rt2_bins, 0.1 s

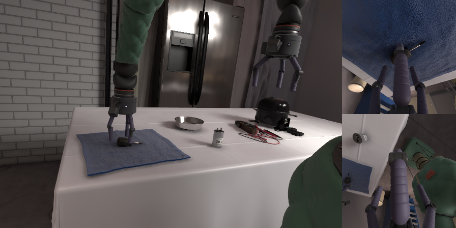R 407 -68 260, 0 0 -100, -50 -87 0, 102. L 652 326 40, 0 0 -100, -3 -100 0, 66. Camera -34 449 295, 89 -39 -22, -38 -92 9

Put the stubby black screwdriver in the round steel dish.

0 128 128 128 128 128 128 0 128 128 127 127 128 127 121
